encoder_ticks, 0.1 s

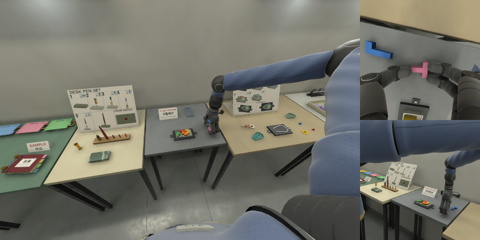R joints 108 53 -126 114 -67 1 -37, 673 -362 790, 0 0 -100, -100 -9 0, 32, tips 0 -29 158, 15 25 160, -15 25 160. Torso joints 623. Camera 137 -25 1444, 71 -16 -68, -22 -98 0
3277,2650,620,3341,1290,2064,1621,32,0,-29,158,15,25,160,-15,25,160,623

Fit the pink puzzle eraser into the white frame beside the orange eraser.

3281,2649,623,3343,1285,2068,1624,16,0,-26,157,15,23,159,-15,24,159,623
